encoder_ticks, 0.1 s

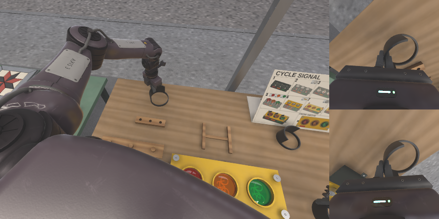R joints 64 78 -96 82 -58 -1 -64, 392 -515 75, 0 0 -100, -37 -93 0, 4. L joints 81 35 -118 53 -59 13 -87, 578 352 78, 0 0 -100, -35 -94 0, 4. Torso joints 848. Base. Camera 119 30 744, 47 25 -85, 47 -88 0
2776,2937,961,2983,1385,2034,1320,4,2975,2451,708,2652,1378,2195,1056,4,848,0,0,2048

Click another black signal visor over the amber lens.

2822,2990,1001,3077,1296,2017,1349,0,3053,2498,723,2734,1309,2186,1065,0,847,0,0,2048
